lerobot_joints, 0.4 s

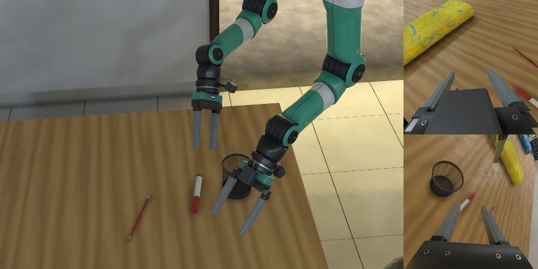R joints -31 -9 95 29 -51 85, 261 63 133, 30 62 -72, 82 21 53, 50. L joints 24 -21 102 1 -36 -1, 293 330 124, 64 28 -71, 40 -92 0, 80. Torso joints 427. Base. Camera 640 1197 1176, -24 -73 -64, -94 33 -3
{"right_j1.pos": -30.8, "right_j2.pos": -9.1, "right_j3.pos": 95.0, "right_j4.pos": 29.2, "right_j5.pos": -51.0, "right_j6.pos": 85.4, "right_grip.pos": 63, "left_j1.pos": 24.3, "left_j2.pos": -21.0, "left_j3.pos": 101.8, "left_j4.pos": 0.6, "left_j5.pos": -36.1, "left_j6.pos": -0.9, "left_grip.pos": 100, "t1.pos": 426.8, "forward.pos": 0.0, "left.pos": 0.0, "turn_left.pos": 0.0}

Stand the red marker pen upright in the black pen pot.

{"right_j1.pos": -25.8, "right_j2.pos": -3.2, "right_j3.pos": 73.8, "right_j4.pos": 40.3, "right_j5.pos": -42.6, "right_j6.pos": 112.2, "right_grip.pos": 63, "left_j1.pos": 24.3, "left_j2.pos": -21.0, "left_j3.pos": 101.8, "left_j4.pos": 0.6, "left_j5.pos": -36.1, "left_j6.pos": -0.9, "left_grip.pos": 100, "t1.pos": 426.8, "forward.pos": -0.1, "left.pos": 0.0, "turn_left.pos": 0.0}
